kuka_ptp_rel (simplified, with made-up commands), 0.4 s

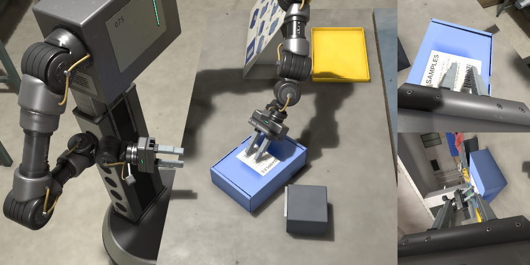R joints 2 41 -99 131 68 -5 -91, 297 -122 150, 87 47 -14, -12 -7 -99, 50. L joints 73 28 -110 94 -28 13 -131, 452 38 89, -17 -69 -70, -97 25 -1, 28. Torso joints 835. Base. Camera 933 -772 1259, -43 51 -75, 83 55 -11

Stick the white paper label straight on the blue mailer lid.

R: PTP_REL {A1 -0.15, A2 0.01, A3 -0.06, A4 0.02, A5 0.06, A6 0.23, A7 -0.13}
L: PTP_REL {A1 5.60, A2 6.38, A3 1.04, A4 5.55, A5 -3.29, A6 3.14, A7 1.30}
L: GRIP(28.0)
